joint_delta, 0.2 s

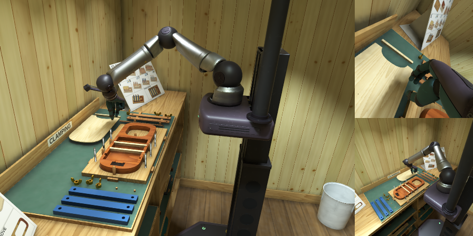R joints 36 73 51 81 86 -81 -46, 597 -154 79, -1 0 -100, -1 -100 0, 22, tips 15 28 124, 24 65 125, 6 65 125, -10 40 66, -21 39 60. Torso joints 839. Base. Camera 125 1067 647, 11 -91 -41, -99 -14 5

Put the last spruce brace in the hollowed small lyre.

R514537489377486535393500t500500500i500500500m500500500r500501499l500500500
